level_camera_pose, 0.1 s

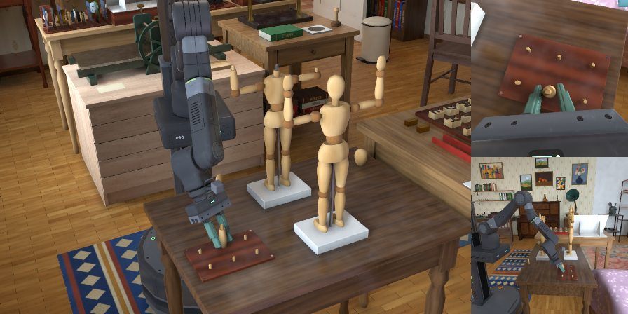R -76 871 1200, 35 87 -36, -72 0 -70, 27. Base. Camera 1638, -2 46 89, 100 5 0
R481718550535587464428500430027 B500500500

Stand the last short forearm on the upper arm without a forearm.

R481718550535587464428500430016
